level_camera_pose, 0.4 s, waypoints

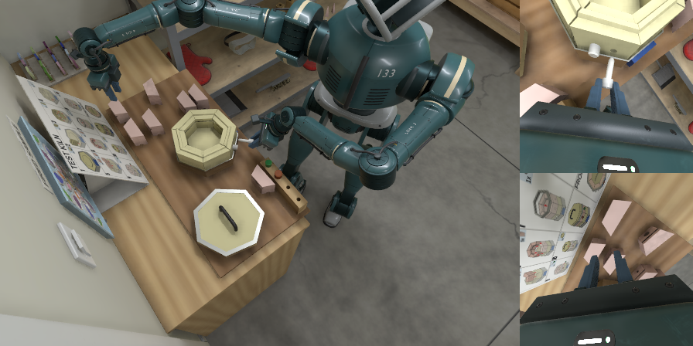R -458 880 742, 0 100 0, 16 0 99, 28. L -6 987 627, -56 82 9, 16 0 99, 17. Base. Camera 1872, 1 89 46, 100 -2 0
R386720435500600500516500599028 L499747407444582509516500599017 B500500500

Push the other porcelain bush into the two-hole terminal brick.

R386720436 L498746407443582509516500599009
